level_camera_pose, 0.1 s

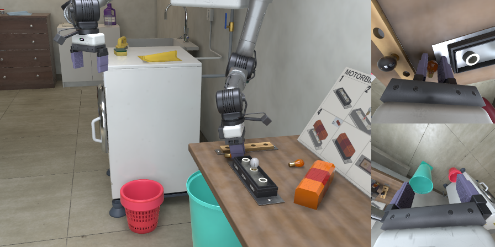R -301 259 1192, 0 100 0, -86 0 51, 94. L 174 505 1078, 21 98 -5, -24 0 -97, 25. Base. Camera 532, 1 35 94, 100 -2 0
R425565548500600500414500551094 L543626519521598495476500403025 B500500500

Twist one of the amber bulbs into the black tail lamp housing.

L543618519521598495476500403023
